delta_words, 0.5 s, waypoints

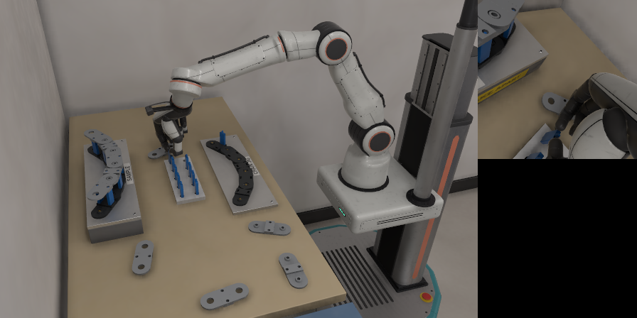R -216 781 1219, 7 99 -11, -55 13 83, 4, tips 25 47 154, 26 84 156, 9 61 103, -14 57 92, -30 56 83. Base. Camera 828, 0 55 83, 100 0 0

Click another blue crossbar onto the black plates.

R right 1 up 14 close 4t501507498i501494498m500500491r500501492l501502493
